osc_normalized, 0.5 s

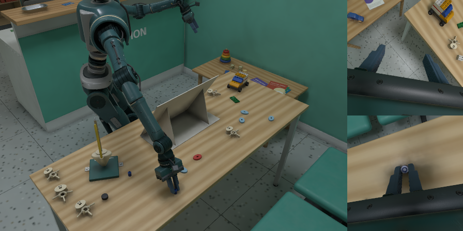R 226 -787 22, 16 -33 -93, -90 -44 0, 14. L 618 260 305, 49 -20 -85, -37 -93 1, 78. Base. Camera 37 -1580 1006, 18 78 -59, 97 -23 0

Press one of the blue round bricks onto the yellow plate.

[-0.001, -0.004, 0.350, 0.000, 0.000, 0.000, 0.99, 0.000, 0.000, 0.000, 0.000, 0.000, 0.000, -0.43, 0.000, 0.000, 0.000]
